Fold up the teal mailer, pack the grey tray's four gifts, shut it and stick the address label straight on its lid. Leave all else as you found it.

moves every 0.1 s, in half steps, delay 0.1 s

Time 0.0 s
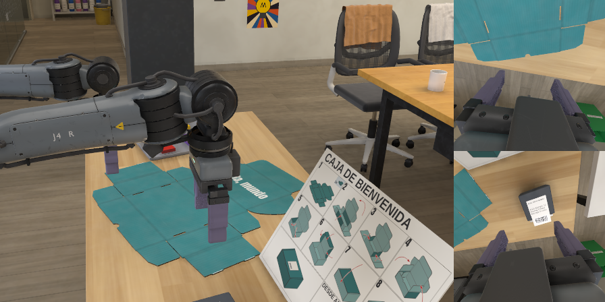C525 R496613424500600500526500403094e410567397 L434631515500600500526500403094e344578505

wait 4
Re502498511
hold
Re506494510
hold
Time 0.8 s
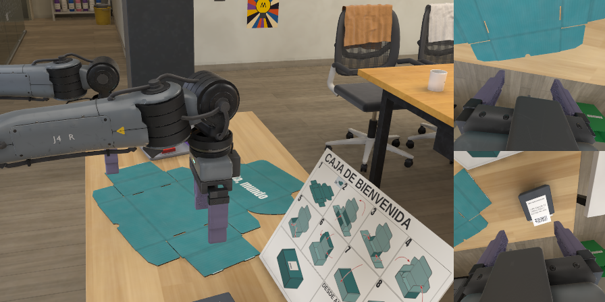C525 R496613424500600500526500403094e410567398 L434631515500600500526500403094e344578505

Re510492508
R498482501
R500438500
R500418500e509484541
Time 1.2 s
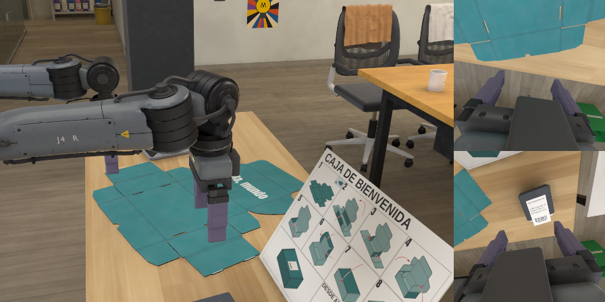C525 R495611424500600500526500403094e412565400 L434631515500600500526500403094e344578505

R500450500
R500488500
hold
hold
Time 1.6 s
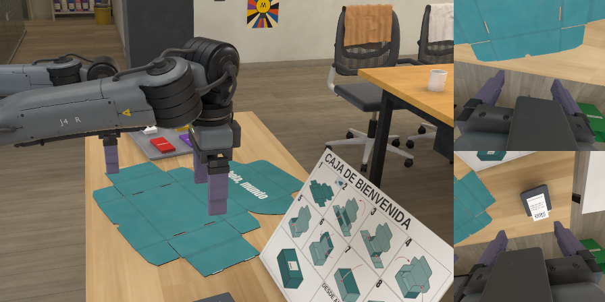C525 R495600424500600500526500403094e413563406 L434631515500600500526500403094e344578505

B501500501
B507500505
B516499510
B526499516
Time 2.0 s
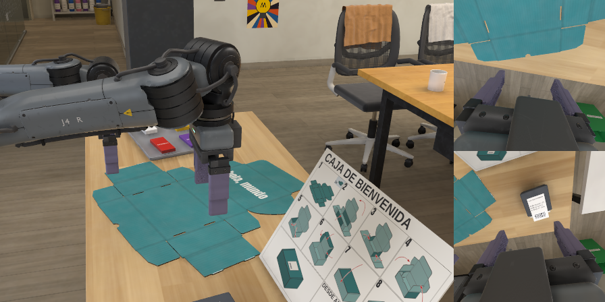C525 R496601425500600500526500404094e414563406 L434631516500600500526500404094e344578505

B534498522
B542498528
B549498532
B555499536
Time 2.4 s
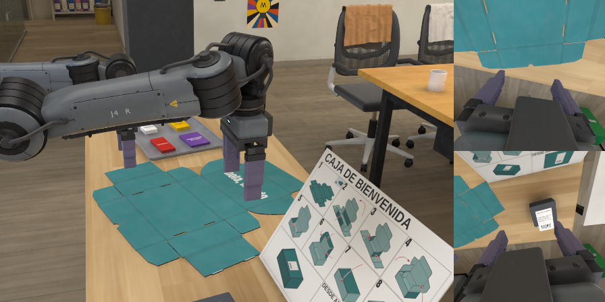C525 R511601438500600500533500406094e430563414 L443631525500600500533500406094e354578508

B560499539
B564498542
B566498543
B567499544
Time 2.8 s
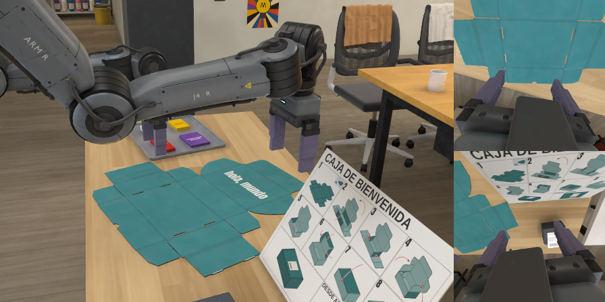C525 R536601465500600500544500410094e458563431 L458631543500600500544500410094e372578516

B567499544
B565499543
B562498540
B558498537
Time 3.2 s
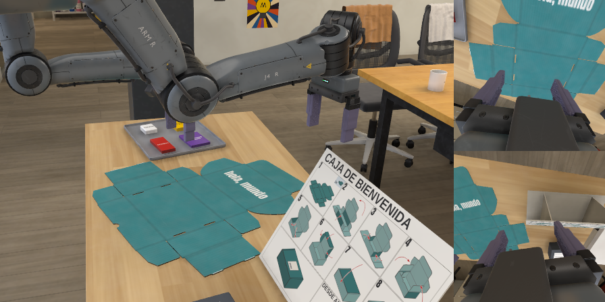C525 R560600499500600500556500417094e487563455 L472631566500600500556500417094e390578526

B553498535
B546499531
B539499526
B530499520
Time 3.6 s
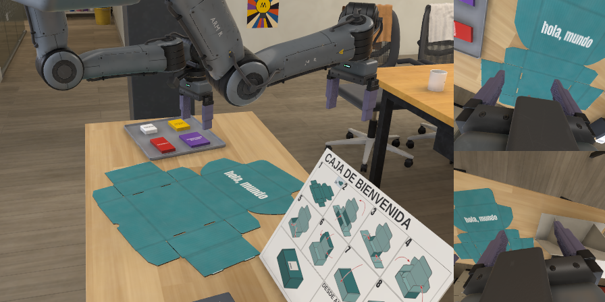C525 R576600529500600500564500423094e508563477 L481631585500600500564500423094e404578537

B522499514
B513499508
hold
hold
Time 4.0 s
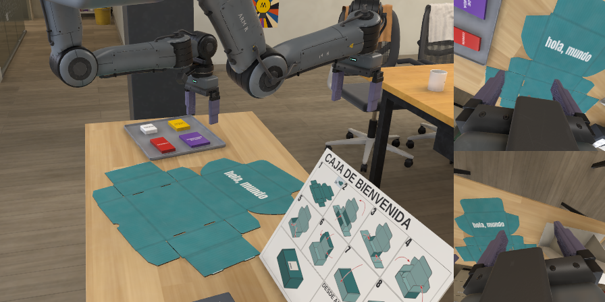C525 R581600542500600500568500427094e517563487 L484631594500600500568500427094e409578542

hold
hold
hold
hold
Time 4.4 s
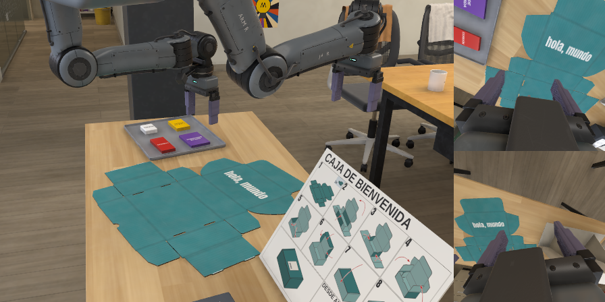C525 R581600541500600500568500427094e516563487 L484631593500600500568500427094e409578542

hold
L502500503502502499500
L512496512508510498500
L527492526517522497500
